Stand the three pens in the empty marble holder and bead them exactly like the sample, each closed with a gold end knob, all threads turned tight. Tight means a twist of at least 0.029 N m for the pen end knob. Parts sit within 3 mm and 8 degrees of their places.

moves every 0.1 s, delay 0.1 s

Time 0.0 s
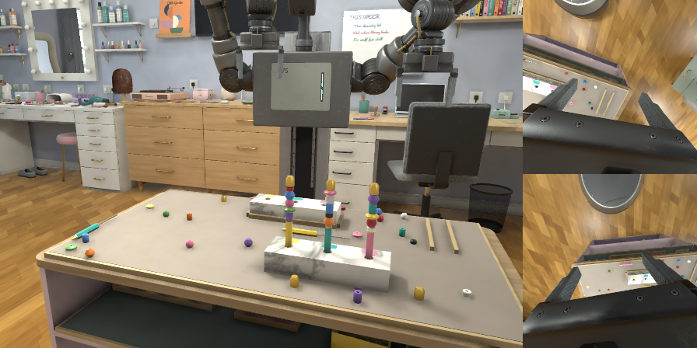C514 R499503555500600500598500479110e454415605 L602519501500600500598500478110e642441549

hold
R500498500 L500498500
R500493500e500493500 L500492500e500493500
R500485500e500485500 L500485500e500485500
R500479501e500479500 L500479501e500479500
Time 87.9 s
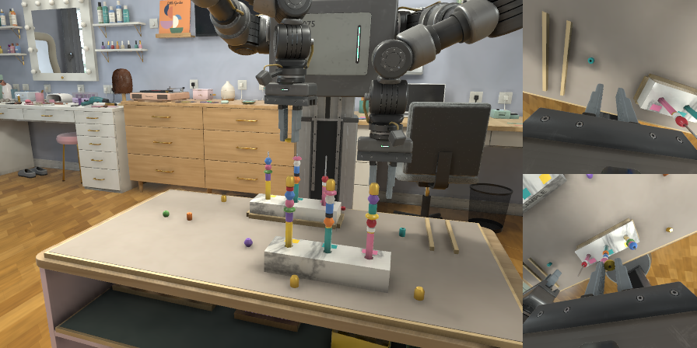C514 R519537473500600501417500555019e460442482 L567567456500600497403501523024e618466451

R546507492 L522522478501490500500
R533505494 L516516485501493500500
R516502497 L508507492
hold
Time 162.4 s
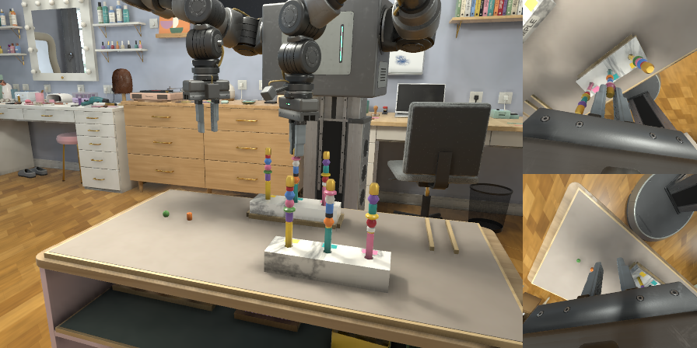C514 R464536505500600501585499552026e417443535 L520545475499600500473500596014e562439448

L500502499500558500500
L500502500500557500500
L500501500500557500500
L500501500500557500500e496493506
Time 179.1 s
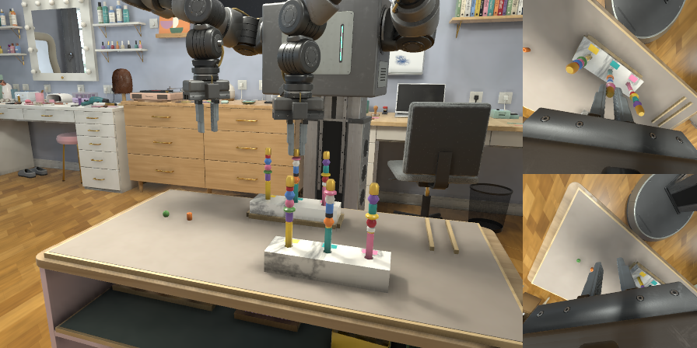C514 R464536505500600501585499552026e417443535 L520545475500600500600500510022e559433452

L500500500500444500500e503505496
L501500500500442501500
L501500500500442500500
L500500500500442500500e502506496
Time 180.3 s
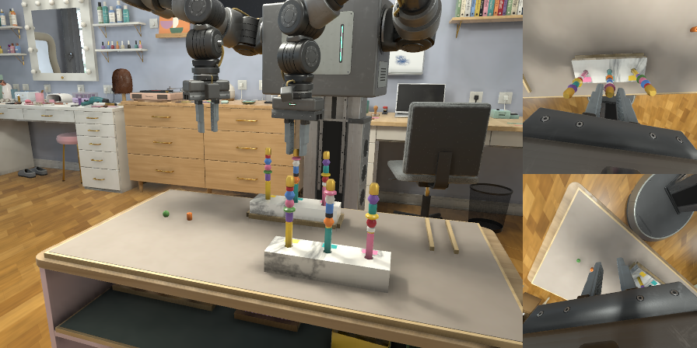C514 R464536505500600501585499552026e417443535 L520545475500600500412500548024e563441447

L500500500500442500500e502505497
L501500500500442500500
L500499500500442500500
L500500500500441500500
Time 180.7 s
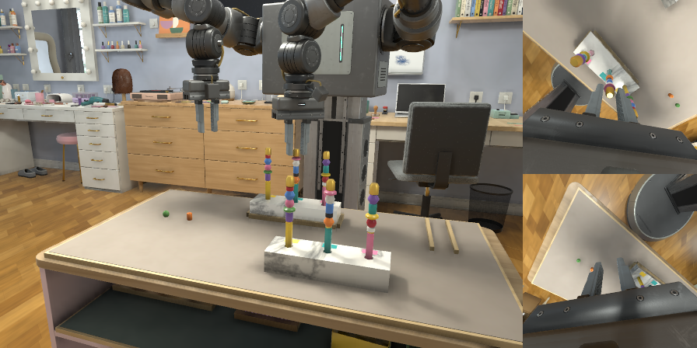C514 R464536505500600501585499552026e417443535 L520545475499600500406500465024e564444446

L500500500500441500500e501505498
L500500500500446500486
L500499501500466500500
L500500501500492500500
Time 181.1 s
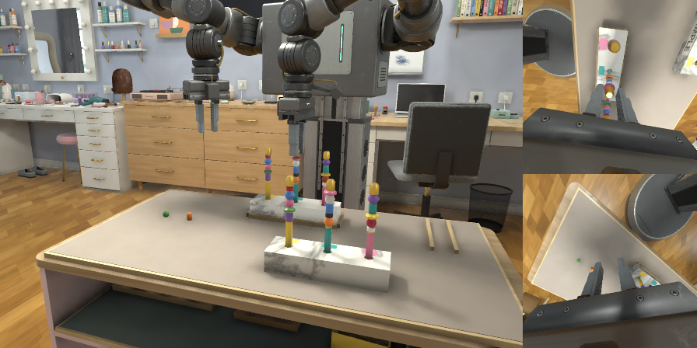C514 R464536505500600501585499552026e417443535 L520545475500600500460500408018e564446444

L500500500500522500500
L500500500500546500500e498493503
L500500500500557500500
L500500500500559500500
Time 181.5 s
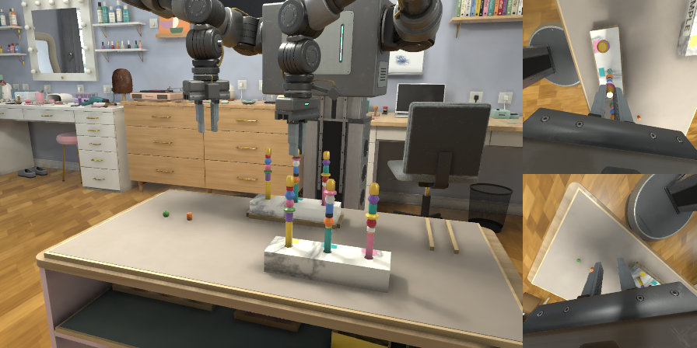C514 R464536505500600501585499552026e417443535 L520545475500600500427500431014e564446445

L500500500500558500500
L500500500499559500500e497492504
L500500500499559500500
L500500500500558500500
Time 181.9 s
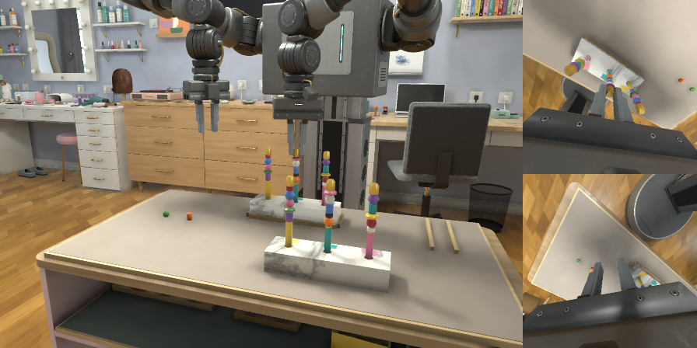C514 R464536505500600501585499552026e417443535 L520545475500600500401500511014e563443446

L500500500500557500500e498493503
L501500500500559500500
L501500500500559500500
L500500500500558500500e498492504
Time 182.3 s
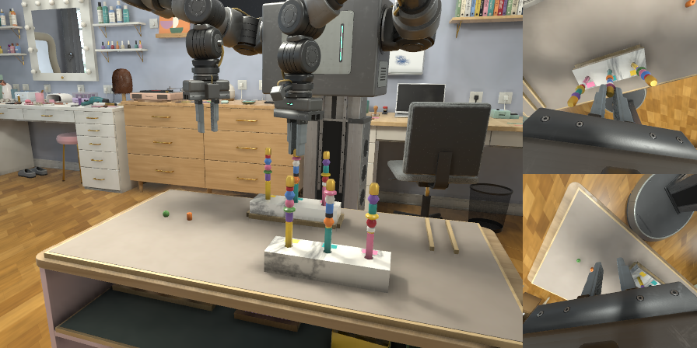C514 R464536505500600501585499552026e417443535 L520545475500600500444500583014e562440447

L500500500500558500500
L500500500500558500500
L500500500500558500500
L500500500500558500500e496491506
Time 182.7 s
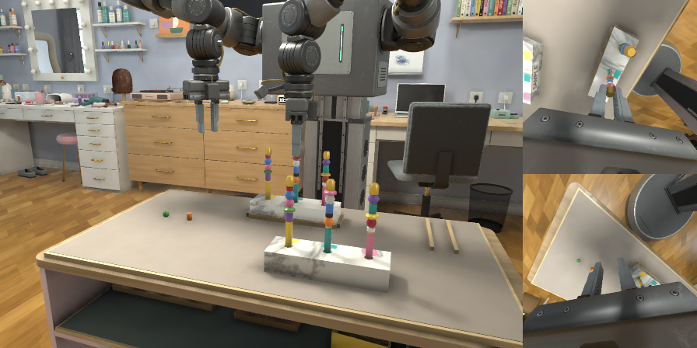C514 R464536505500600501585499552026e417443535 L520545475500600500526500596014e562438449

L500500500499558500500
L500500500499558500500
L500500500500559500500
L500500499500555500500
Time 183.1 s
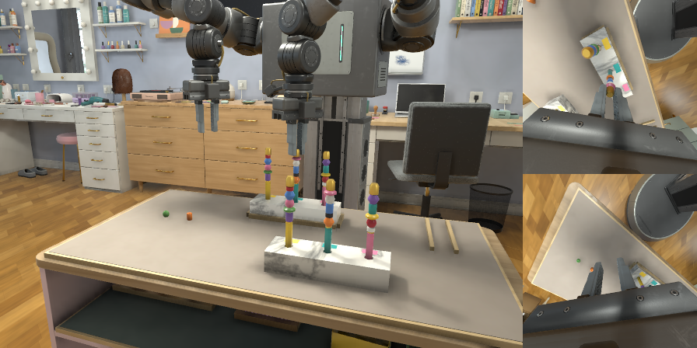C514 R464536505500600501585499552026e417443535 L520545475500600500590500543014e560434451

L500500499500534500500e497495504
L500500500500512500500
hold
hold
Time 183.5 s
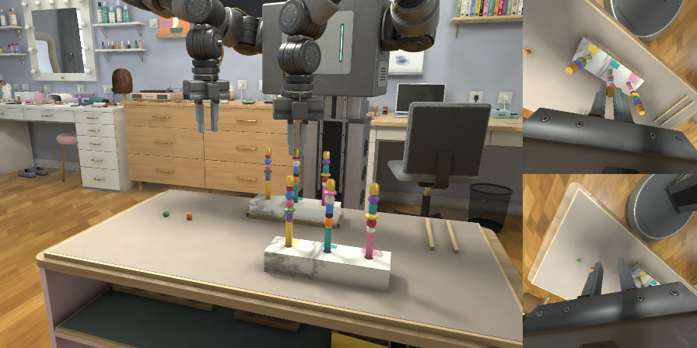C514 R464536505500600501585499552026e417443535 L520545475500600500600500502014e559433452

L500500500500500500510
L500500500500496500500
L500500500500475500500
L500500500500454500500
L500500500500444500500e503506496
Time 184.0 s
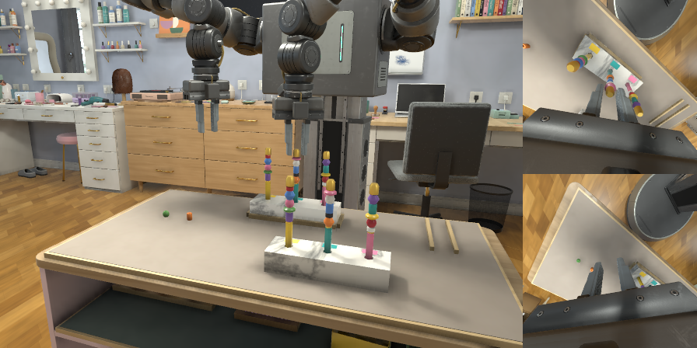C514 R464536505500600501585499552026e417443535 L520545475500600500598500518024e559433452

L500500500500442500500
L500500500500442500500
L501500500500441501500e503505496
L501500500500441501500
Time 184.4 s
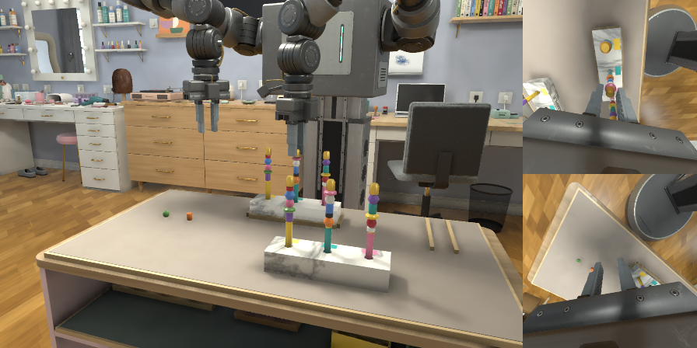C514 R464536505500600501585499552026e417443535 L520545475500600500553500585024e561437450

L500500500500442500500
L500500500500442500500
L500500500500442500500e502505497
L500500501500442500500
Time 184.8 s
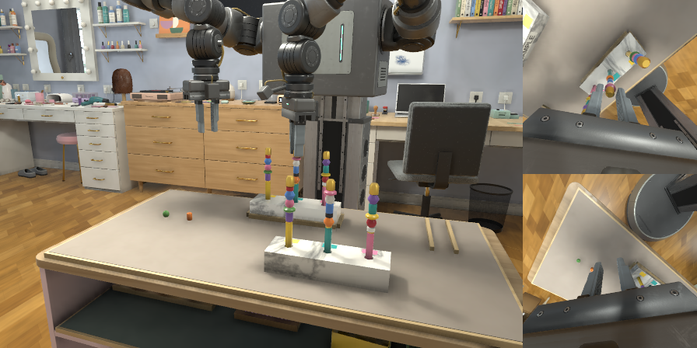C514 R464536505500600501585499552026e417443535 L520545474500600500469500595024e562439448

L500499501500442500500
L500500500500442500500e502506497
L500500500500442500500
L500500500500442500500
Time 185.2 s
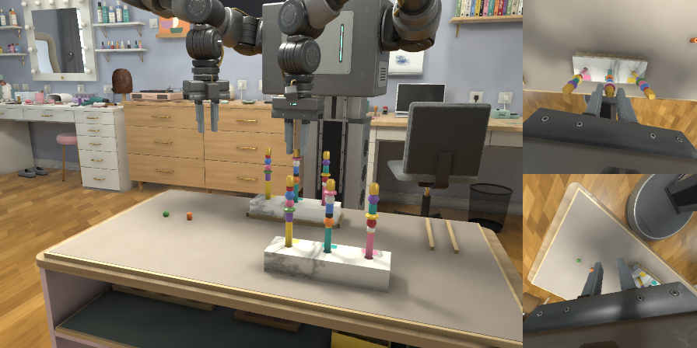C514 R464536505500600501585499552026e417443535 L520545475500600500408500538024e563442447

L500500500500442500500e502505497
L500500500500442500500
L501499500500442500500
L500499501500442500500e502505497
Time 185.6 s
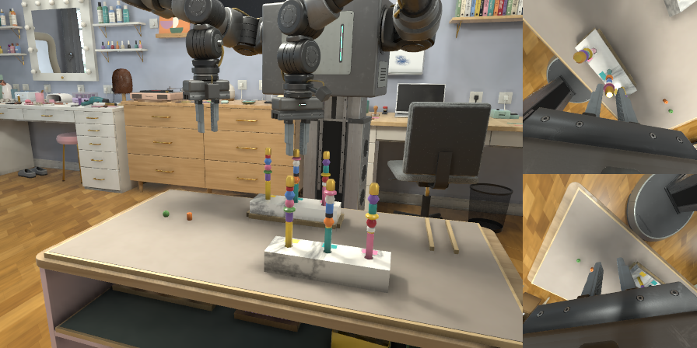C514 R464536505500600501585499552026e417443535 L520545475500600500411500455024e564445445

L500500500500445500486
L500500500500465500500
L500500500500491500500
L500500500500522500500
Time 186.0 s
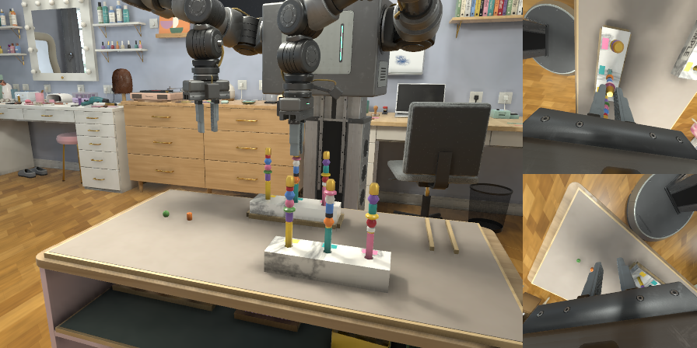C514 R464536505500600501585499552026e417443535 L520545475500600500463500407015e564447444

L500500500500545500500e498494503
L500500500500555500500
L500500500500557500500
L501500500500556500500e498493503
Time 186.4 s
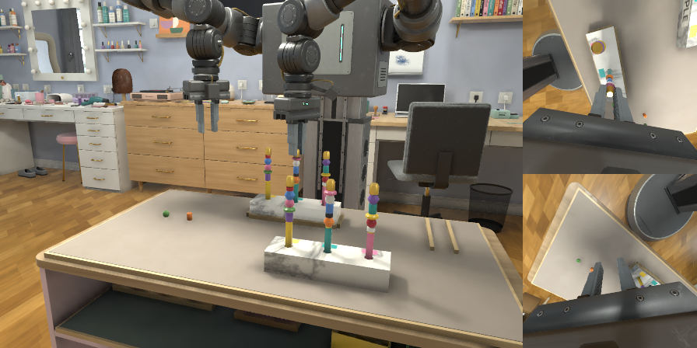C514 R464536505500600501585499552026e417443535 L520545475500600500421500439014e564445445

L501500500500557500500
L500500500500557500500
L500500500500558500500e498491504
L500500500500557500500
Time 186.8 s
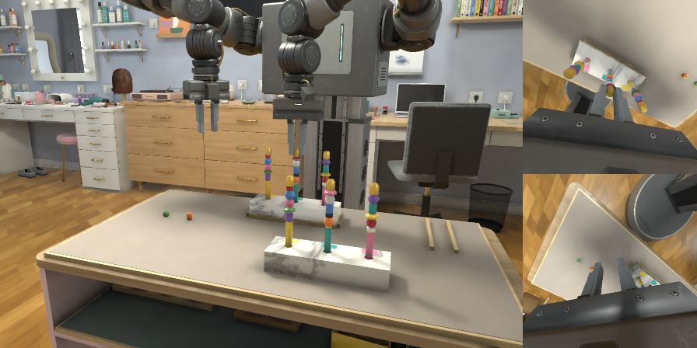C514 R464536505500600501585499552026e417443535 L520545475500600500402500518014e563443446

L500500500500557500500
L500500500500557500500
L500500500500556500500e497493504
L500500500500557500500
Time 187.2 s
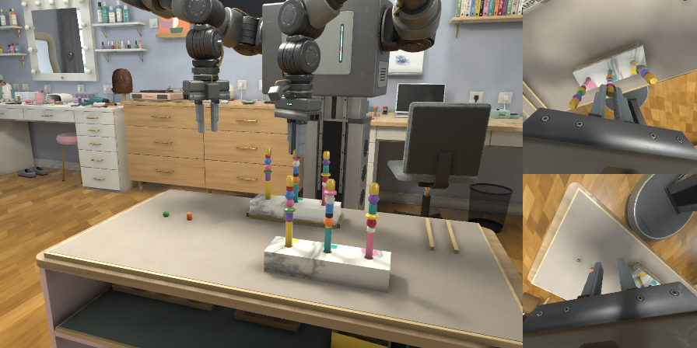C514 R464536505500600501585499552026e417443535 L520545475500600500449500586014e562440447

L500500500499557500500
L500500500500557500500e497493504
L500500500500556500500
L500500500500557500500
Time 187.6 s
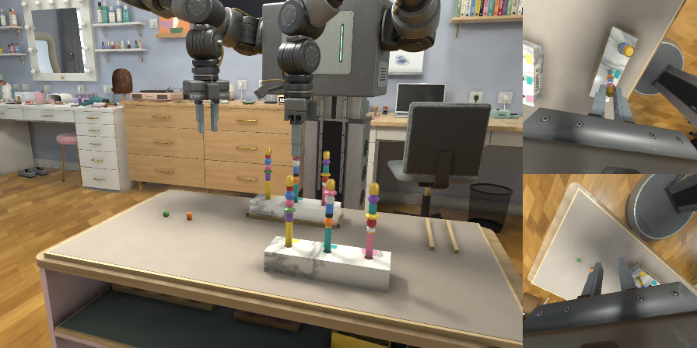C514 R464536505500600501585499552026e417443535 L520545475500600500530500595015e561437449

L500500500500557500500e498494504
L500500500500558500500
L500500500500554500500e497493505
L500500500500539500500
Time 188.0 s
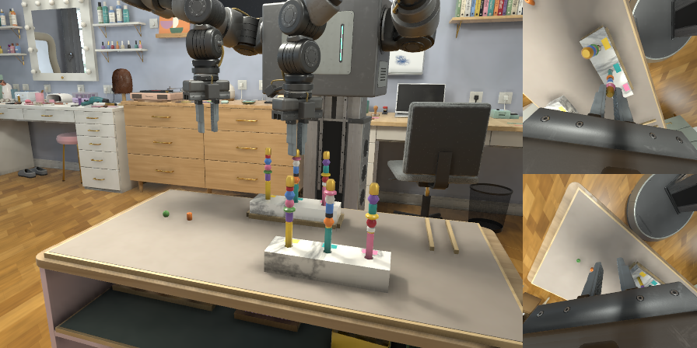C514 R464536505500600501585499552026e417443535 L520545475500600500591500542015e560434451

L500500500500522500500
L500500500500510500500
hold
hold
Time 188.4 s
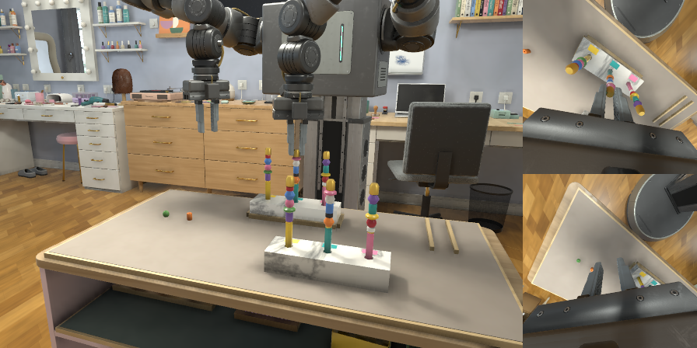C514 R464536505500600501585499552026e417443535 L520545475500600500600500503014e559433452

L500500500500486500500
L500500500500475500500
L500500500500479500500
L500500500500489500512
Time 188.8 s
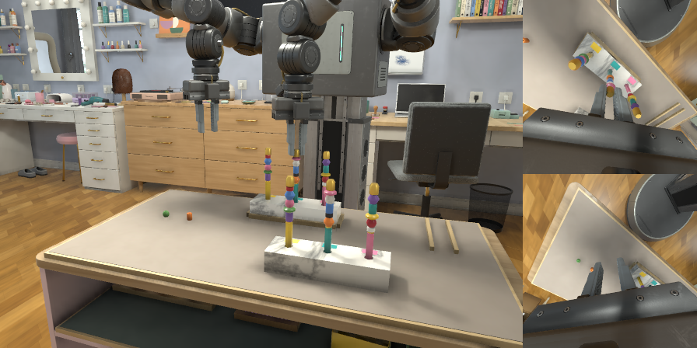C514 R464536505500600501585499552026e417443535 L520545475500600500598500521014e559434451

hold
L500500500500499500500
hold
hold
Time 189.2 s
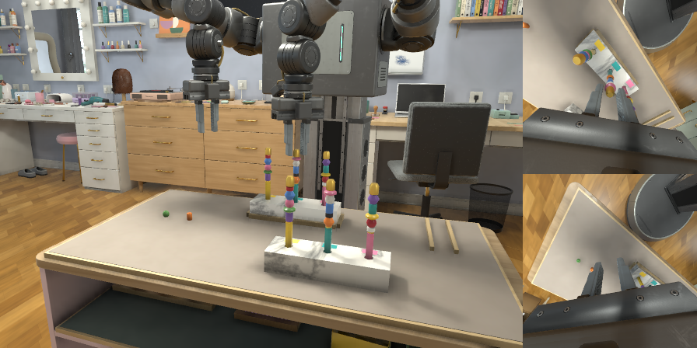C514 R464536505500600501585499552026e417443535 L520545475500600500595500530026e560434451

hold
hold
L503487498
L509475494500497500519e517477502
L524470484500489501500
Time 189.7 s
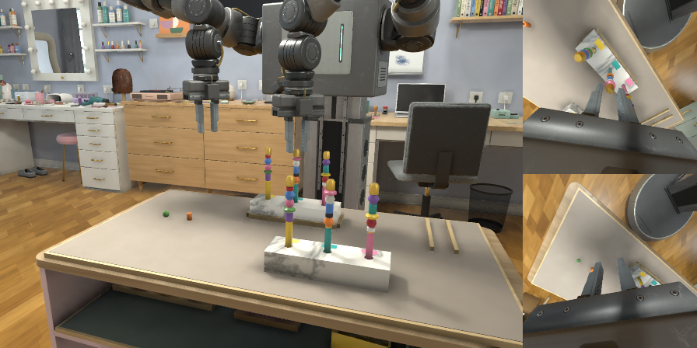C514 R464536505500600501585499552026e417443535 L520541474500600500595500531026e561433451

L540472473500480500500
L549477465500473500500
L549484465500472500500e565498485
L541489471500478500500e555504488
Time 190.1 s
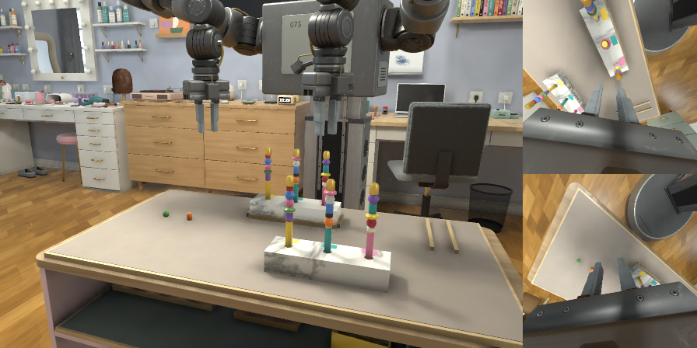C514 R464536505500600501585499552026e417443535 L537530462499600500581501559026e581424448

L529492480500486499500
L515496490500494499500
hold
hold
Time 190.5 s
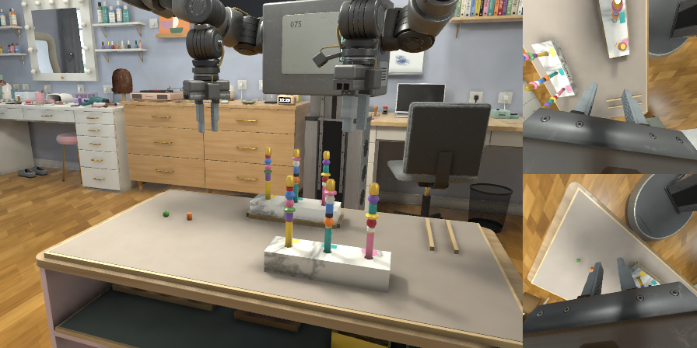C514 R464536505500600501585499552026e417443535 L548528455499600500569500572045e599425444

hold
hold
hold
hold
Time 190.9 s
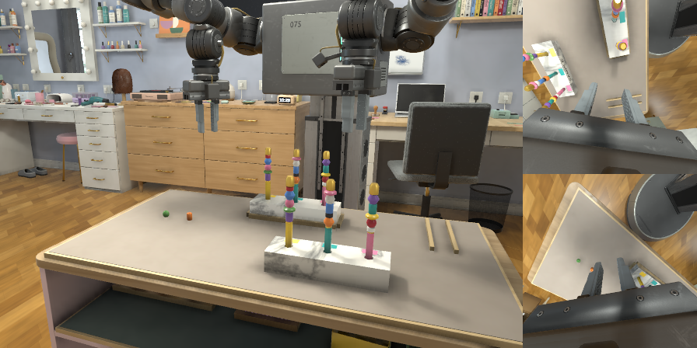C514 R464536505500600501585499552026e417443535 L548528455500600500569500572045e599425444

hold
hold
hold
hold
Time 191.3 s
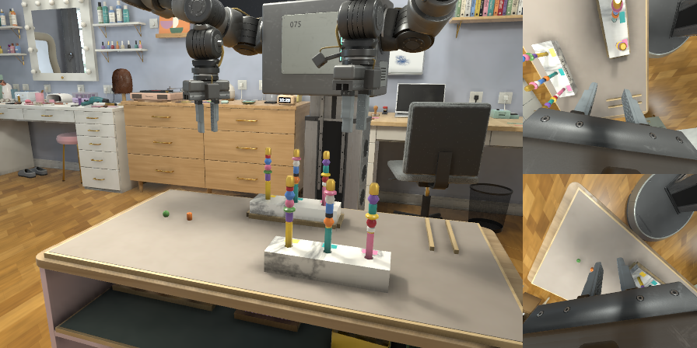C514 R464536505500600501585499552026e417443535 L548528455500600500569500572045e599425444

hold
hold
hold
hold
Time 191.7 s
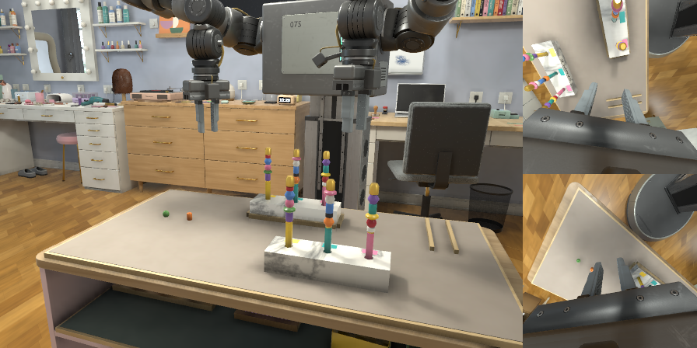C514 R464536505500600501585499552026e417443535 L548528455500600500569500572045e599425444

done
